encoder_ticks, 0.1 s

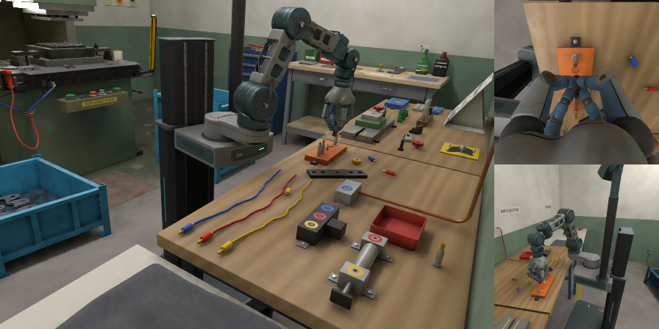R joints 2 -79 18 101 0 61 111, 306 370 107, 0 0 -100, 84 -54 0, 9, tips 0 -14 157, 14 0 156, 0 14 157, -14 0 156. Torso joints 576. Base. Camera 1023 -812 492, -66 65 -39, 68 73 5
2066,1144,2251,3198,2046,2741,3306,9,0,-14,157,14,0,156,0,14,157,-14,0,156,576,0,0,2048

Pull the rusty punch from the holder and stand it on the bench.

2080,1186,2231,3167,2045,2795,3252,0,0,-4,152,-1,0,148,0,-2,148,1,0,148,576,0,0,2048
